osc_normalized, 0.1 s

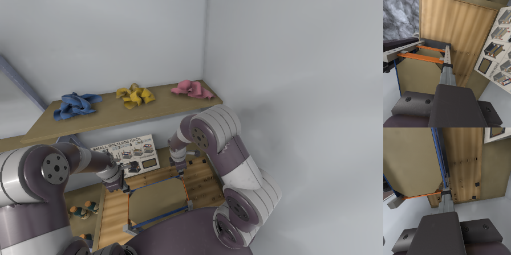R 358 -77 360, 0 0 -100, 100 -1 0, 0. L 356 203 360, 0 0 -100, 100 1 0, 0. Base. Camera 20 -25 992, 68 -23 -69, -32 -95 0

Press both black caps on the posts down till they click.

[0.000, -0.003, -0.019, 0.000, 0.000, 0.000, 0.99, 0.000, -0.001, -0.023, 0.000, 0.000, 0.000, 0.99, 0.000, 0.000, 0.000]
